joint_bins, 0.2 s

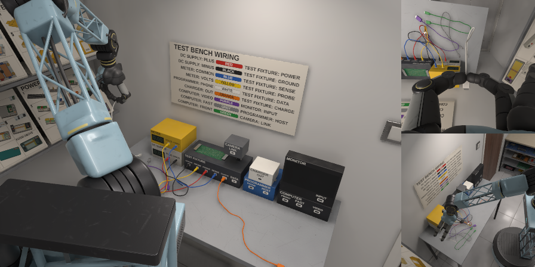R joints -51 41 -39 91 29 49 -67, 760 302 394, 17 1 -99, 33 94 7, 0, tips 0 -15 158, 30 126 155, 0 6 160, -30 126 155. Torso joints 678. Base. Camera -403 -237 975, 85 12 -52, 15 -99 2

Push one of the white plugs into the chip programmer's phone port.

119 114 118 131 120 136 136 0 128 128 128 128 128 128 128 128 128 128 128 128 128 128 128 128
